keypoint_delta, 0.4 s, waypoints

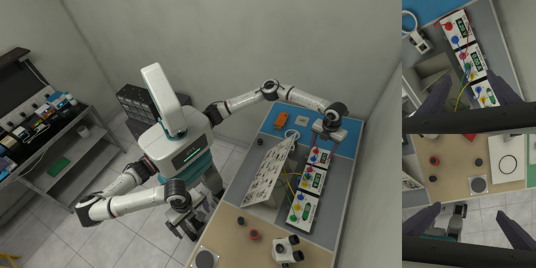R -184 851 307, 0 100 0, -75 0 -66, 128. L 417 957 647, 0 100 0, 69 0 -73, 80. Base. Camera 1229, -13 74 65, 98 18 0

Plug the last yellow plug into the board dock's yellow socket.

done
